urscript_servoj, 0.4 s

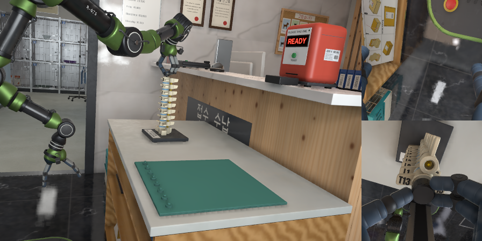R joints -33 58 56 40 -103 114, 612 209 1043, 0 -1 -100, 39 -92 1, 19, tips 0 -18 128, 12 17 130, -12 18 130. L joints 4 -33 92 0 -85 0, 165 227 548, 24 2 -97, -97 -7 -24, 126, tips 0 75 145, 12 -74 147, -12 -74 147. Torso joints 583. Base. Camera 172 -1076 1118, 38 90 -21, 93 -36 9
servoj([-0.5796, 1.0168, 0.9817, 0.6967, -1.7891, 1.9823]) # right
rq_move(218) # right
set_thumb([0.000, -0.018, 0.128]) # right
set_index([0.012, 0.017, 0.130]) # right
set_middle([-0.012, 0.018, 0.130]) # right
servoj([0.0669, -0.5833, 1.6102, 0.0033, -1.4769, 0.0069]) # left
rq_move(0) # left
set_thumb([0.000, 0.075, 0.145]) # left
set_index([0.012, -0.074, 0.147]) # left
set_middle([-0.012, -0.074, 0.147]) # left
set_torso([0.583])
set_base([0.000, 0.000, 0.0000])

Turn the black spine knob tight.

servoj([-0.6373, 0.8635, 1.2929, 0.2756, -1.5055, 2.7815]) # right
rq_move(248) # right
set_thumb([0.000, -0.013, 0.124]) # right
set_index([0.012, 0.012, 0.128]) # right
set_middle([-0.012, 0.012, 0.128]) # right
servoj([0.0661, -0.5841, 1.6105, 0.0035, -1.4758, 0.0077]) # left
set_base([0.000, 0.000, -0.0003])
